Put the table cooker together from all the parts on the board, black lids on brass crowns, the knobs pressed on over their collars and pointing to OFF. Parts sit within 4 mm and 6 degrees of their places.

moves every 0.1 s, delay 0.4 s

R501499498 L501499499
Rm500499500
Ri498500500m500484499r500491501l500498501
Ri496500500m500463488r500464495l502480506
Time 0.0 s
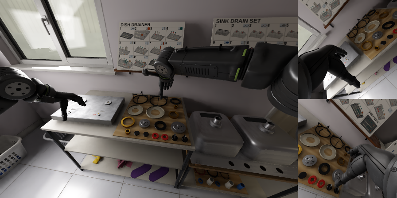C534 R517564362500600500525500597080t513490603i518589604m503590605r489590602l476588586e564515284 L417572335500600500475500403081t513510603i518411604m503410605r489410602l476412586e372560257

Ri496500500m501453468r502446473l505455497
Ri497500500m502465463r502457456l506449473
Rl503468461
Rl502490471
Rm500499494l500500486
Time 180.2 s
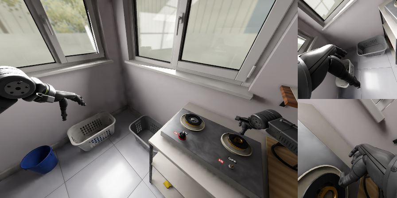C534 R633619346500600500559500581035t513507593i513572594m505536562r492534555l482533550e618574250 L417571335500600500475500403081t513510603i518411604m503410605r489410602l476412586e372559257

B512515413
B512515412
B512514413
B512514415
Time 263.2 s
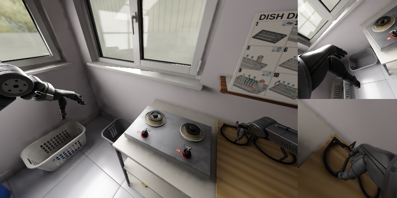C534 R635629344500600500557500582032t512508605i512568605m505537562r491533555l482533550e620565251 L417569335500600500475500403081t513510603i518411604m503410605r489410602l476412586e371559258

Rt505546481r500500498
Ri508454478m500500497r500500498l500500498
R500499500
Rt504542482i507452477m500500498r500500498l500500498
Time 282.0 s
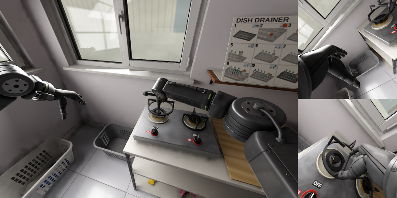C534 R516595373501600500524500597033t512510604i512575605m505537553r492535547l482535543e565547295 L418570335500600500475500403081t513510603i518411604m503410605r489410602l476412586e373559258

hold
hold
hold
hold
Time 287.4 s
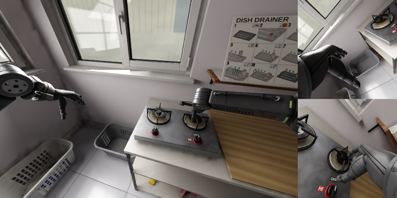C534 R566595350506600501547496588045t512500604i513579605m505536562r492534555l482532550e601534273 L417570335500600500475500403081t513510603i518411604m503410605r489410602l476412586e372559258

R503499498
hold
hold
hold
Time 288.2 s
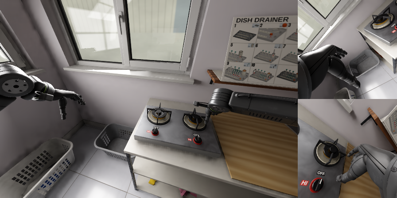C534 R576593346507600501551496586045t512500604i513579605m505536562r492534555l482532550e607535266 L417570335500600500475500403081t513510603i518411604m503410605r489410602l476412586e372559258

hold
hold
hold
hold
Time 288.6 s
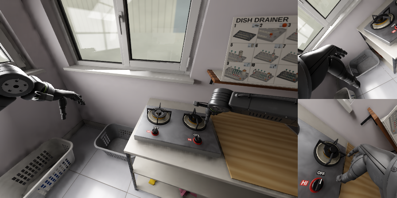C534 R576593346507600501551496586045t512500604i513579605m505536562r492534555l482532550e607535266 L417570335500600500475500403081t513510603i518411604m503410605r489410602l476412586e372559258

done
